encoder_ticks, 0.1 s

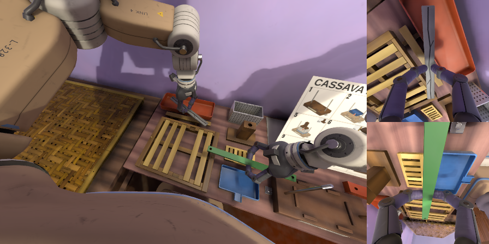R joints 122 34 -127 142 -40 -9 12, 279 -146 72, 9 35 -93, -100 6 -8, 12, tips 0 -15 129, 0 14 130. L joints 110 5 -113 82 -69 16 -42, 449 102 76, 8 -2 -100, 87 -49 8, 6, tips 0 14 145, 0 -8 145. Torso joints 418. Base. Head 16 55. Camera 99 19 496, 55 16 -82, 27 -96 0
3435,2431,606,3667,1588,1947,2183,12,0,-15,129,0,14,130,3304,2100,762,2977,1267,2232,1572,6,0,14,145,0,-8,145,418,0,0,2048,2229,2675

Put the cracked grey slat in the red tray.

3436,2431,606,3667,1588,1948,2182,0,0,2,118,0,-14,108,3290,2082,754,2889,1257,2239,1615,0,0,-1,138,0,14,133,418,0,0,2048,2229,2675
